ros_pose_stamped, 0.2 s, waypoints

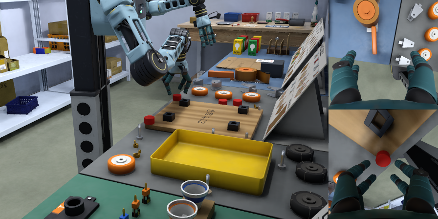R 253 3 903, -7 17 -98, -90 -43 -1, 52, tips 19 -35 133, 19 32 133, -19 25 131, -19 -25 132. L 381 380 1036, 30 -8 -95, -11 -99 5, 112, tips 19 66 131, 19 -66 131, -19 -66 131, -19 66 131. Base. Camera 389 -1394 1316, -12 93 -34, 99 13 -1
right_pose: {position: {x: 0.2531, y: 0.0027, z: 0.9029}, orientation: {x: -0.841, y: 0.532, z: 0.077, w: 0.053}}
right_gripper: {position: 0.0517}
right_thumb: {thumb_x: 0.0187, thumb_y: -0.0355, thumb_z: 0.1327}
right_index: {index_x: 0.0186, index_y: 0.0324, index_z: 0.1325}
right_middle: {middle_x: -0.0186, middle_y: 0.0247, middle_z: 0.1315}
right_ring: {ring_x: -0.0186, ring_y: -0.0245, ring_z: 0.1316}
left_pose: {position: {x: 0.3812, y: 0.3804, z: 1.0357}, orientation: {x: 0.986, y: -0.050, z: 0.154, w: 0.033}}
left_gripper: {position: 0.1117}
left_thumb: {thumb_x: 0.0186, thumb_y: 0.0660, thumb_z: 0.1311}
left_index: {index_x: 0.0186, index_y: -0.0661, index_z: 0.1310}
left_middle: {middle_x: -0.0186, middle_y: -0.0661, middle_z: 0.1310}
left_ring: {ring_x: -0.0186, ring_y: 0.0660, ring_z: 0.1311}
base: {forward: 0.0000, left: 0.0000, turn_left: 0.000}

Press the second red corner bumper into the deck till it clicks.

right_pose: {position: {x: 0.2896, y: 0.0048, z: 0.9206}, orientation: {x: -0.800, y: 0.592, z: 0.076, w: 0.058}}
right_gripper: {position: 0.0684}
right_thumb: {thumb_x: 0.0187, thumb_y: -0.0380, thumb_z: 0.1314}
right_index: {index_x: 0.0186, index_y: 0.0387, index_z: 0.1311}
right_middle: {middle_x: -0.0186, middle_y: 0.0318, middle_z: 0.1311}
right_ring: {ring_x: -0.0186, ring_y: -0.0319, ring_z: 0.1313}
left_pose: {position: {x: 0.3816, y: 0.3806, z: 1.0360}, orientation: {x: 0.986, y: -0.052, z: 0.156, w: 0.033}}
left_thumb: {thumb_x: 0.0186, thumb_y: 0.0661, thumb_z: 0.1310}
left_ring: {ring_x: -0.0186, ring_y: 0.0662, ring_z: 0.1310}
base: {forward: 0.0008, left: -0.0002, turn_left: 0.000}
